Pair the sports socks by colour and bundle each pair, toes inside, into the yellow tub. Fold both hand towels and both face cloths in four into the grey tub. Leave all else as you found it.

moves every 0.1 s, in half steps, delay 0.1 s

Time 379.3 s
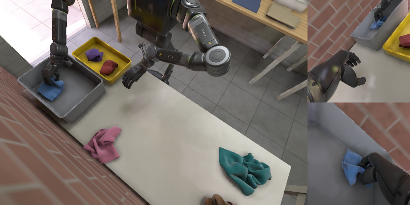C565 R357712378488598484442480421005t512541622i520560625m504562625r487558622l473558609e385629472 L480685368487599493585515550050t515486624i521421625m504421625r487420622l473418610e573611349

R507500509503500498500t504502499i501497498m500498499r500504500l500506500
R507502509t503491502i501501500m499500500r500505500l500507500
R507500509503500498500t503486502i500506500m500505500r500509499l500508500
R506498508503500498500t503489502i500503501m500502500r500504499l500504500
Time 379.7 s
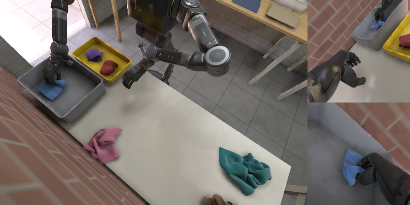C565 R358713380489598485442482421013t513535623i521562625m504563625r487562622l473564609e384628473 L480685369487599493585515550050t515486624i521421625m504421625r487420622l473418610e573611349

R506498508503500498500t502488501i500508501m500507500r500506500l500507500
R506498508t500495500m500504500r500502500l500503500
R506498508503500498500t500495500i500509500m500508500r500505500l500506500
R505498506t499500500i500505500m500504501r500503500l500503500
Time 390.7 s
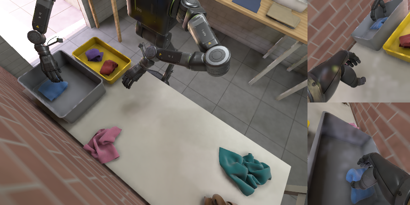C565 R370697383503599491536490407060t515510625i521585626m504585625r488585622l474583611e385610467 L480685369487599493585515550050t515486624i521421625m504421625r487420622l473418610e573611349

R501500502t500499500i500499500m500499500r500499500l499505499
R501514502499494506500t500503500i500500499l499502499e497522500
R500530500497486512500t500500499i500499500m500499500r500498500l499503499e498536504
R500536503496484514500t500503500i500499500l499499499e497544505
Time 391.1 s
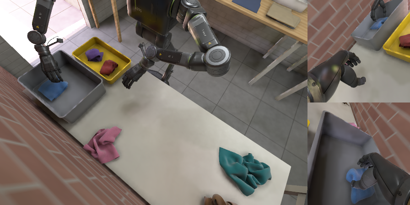C565 R370698383502600490537490408057t515511625i521584626m504583625r488585622l473586610e385611467 L480685369487599493585515550050t515486624i521421625m504421625r487420622l473418610e573611349

R498536501496484514500t500507499i500496500m500497499r500498500l499500499e501540504
R498532501497488510500t500501500i500500499m500499500r500498500l499502498e503536500
R501530502498492507500t500498500i500498500l499502498e502536503
R500526500l501497499
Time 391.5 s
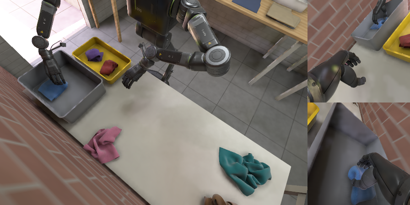C565 R369706383495599488548492413050t515517624i521582625m504581625r488583622l473583611e385619467 L480685369487599493585515550050t515486624i521421625m504421625r487420622l473418610e573611349

R500524500l500501499
R502522499
R500520500t500499500
R500518500
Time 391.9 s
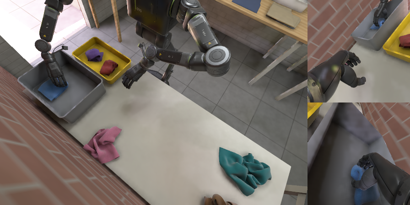C565 R369712383493599487549492413053t515513624i521581625m504582625r488582622l473583609e386625467 L480685369487599493585515550050t515486624i521421625m504421625r487420622l473418610e573611349

R501516502
R501508502
hold
hold
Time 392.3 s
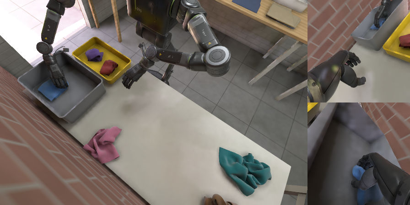C565 R368715382493599487549492413054t515512624i521581625m504582625r488582622l473584609e387628466 L480685369487599493585515550050t515486624i521421625m504421625r487420622l473418610e573611349

Rt500503500i500497500m500497500r500497500l500497500
Rt500506500m500498500r500494500l500494500
Rt500502500i500498500m500498500r500498500l500498500
Rt500506500i500497500m500498500r500495500l500496500
Rt500502500m500497500r500498500l500498500
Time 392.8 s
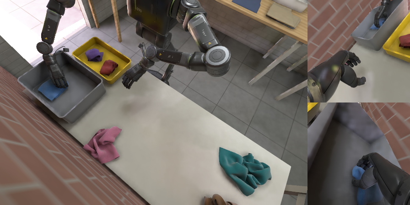C565 R368716382493599487549492413048t515516624i521578626m504579625r488578622l473580609e387628466 L480685369487599493585515550050t515486624i521421625m504421625r487420622l473418610e573611349

Rt500503500m500499500r500495500l500495500
Rt501509498i500494499m500497499r500495500l500495500
Rt500502500i500497500m500496500r500498500l500498500
Rt500509498i500494499m500496499r500497500l500497500
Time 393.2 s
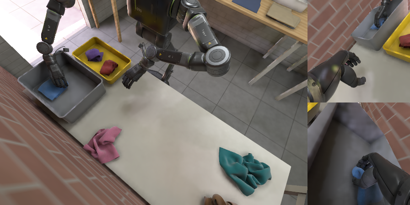C565 R368716382493599487549492413037t516523624i521574625m504576625r488573622l473574609e387628466 L480685369487599493585515550050t515486624i521421625m504421625r487420622l473418610e573611349

Rt501518496i500490498m500494499r500497500l500497500
Rt502526492i500485497m500492498r500496500l500496500
Rm500493499r500496500l500496500
Rt501513496i500491498m500493499r500494500l500495500
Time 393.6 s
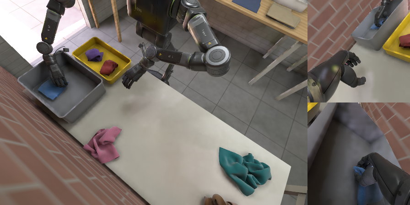C565 R368716382493599487549492413013t516539620i521564624m504569624r488570622l473571609e387628466 L480685369487599493585515550050t515486624i521421625m504421625r487420622l473418610e573611349

Rt501509497r500494500l500495500
Rt502513496i499490498m500493499r500494499l500496500
Rt502514495i499489497r500495499l500497500
Rt502518493i499487496m500492498l500497500
Rt503521491i499485495m500491498r500496500
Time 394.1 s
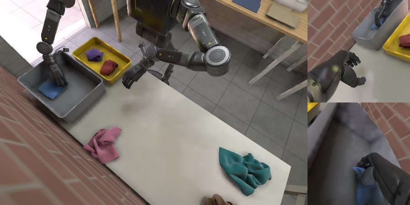C565 R368715382493599487549492413010t516540621i521563624m504566625r488564622l473565609e387628466 L480685369487599493585515550050t515486624i521421625m504421625r487420622l473418610e573611349

Rt503522490i499484495m500491497r500496500l500498500
Rt503523489i500483494m501491497r500495499l500498500
Ri500482494m501490497r500495499l500498500
Rt504524489l500498500
Rr500495499
Rt503525488i499482493m500489496l500498500
Rt503526488i499481493r500495499
Ri498481493
Rr501493497l500499500
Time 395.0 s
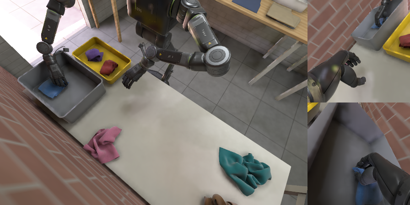C565 R368715382493599487549492413008t515540622i521562625m503564625r487561623l473559609e387628466 L480685369487599493585515550050t515486624i521421625m504421625r487420622l473418610e573611349

Rt503526487i498480493m501489496r501492497l500499500
hold
Rt504527487i499480492m501489496r501494498l500499500
Ri498480492m501488496l500499500
R500498500l500499500
R502490499498502494500l500499500
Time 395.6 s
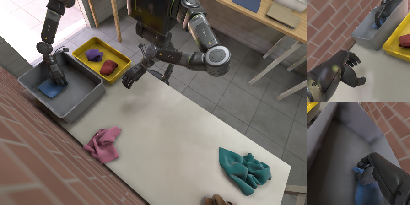C565 R368715382493599487549492413008t515540622i520562626m504563626r487559622l473558609e387628466 L480685369487599493585515550050t515486624i521421625m504421625r487420622l473418610e573611349

R505480496495502491500
R506474495494504489500t504526487
R505474493493504491500t504526488
R505480493491504489500t503525489i500481493
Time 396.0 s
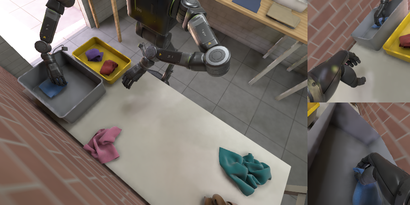C565 R369712381499599484547487413008t515540622i520562626m504562626r487559622l473557609e387627466 L480685368487599493585515550050t515486624i521421625m504421625r487420622l473418610e573611349

R508486494491504489500
R509494493490506490500m500489495l500499500
R508496491490506490500t503524489
R508498491490506490500t503522490i500481493
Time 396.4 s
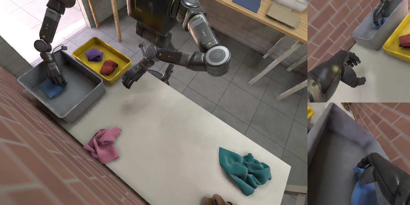C565 R371710379506597478543478412008t515540623i520562626m504563626r487559622l473556609e386629468 L480685369487599493585515550050t515486624i521421625m504421625r487420622l473418610e573611349

R510498490488506492500m501489496
R513498490487506493500t503521491i500482494m501490496
R513500490487506493500
R511498488487506493500t502520492r501496498
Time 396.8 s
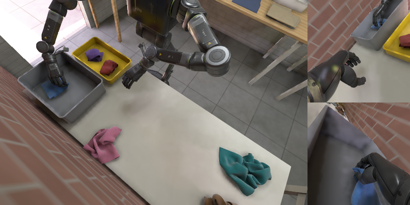C565 R373710377511595470538468413008t516540623i522562626m504563627r487559622l473556609e387633470 L480685369487599493585515550050t515486624i521421625m504421625r487420622l473418610e573611349

R511498488487508493500i498483494
R508498494t502519493i498484494
Rt502518493l500499500
Rr500496499
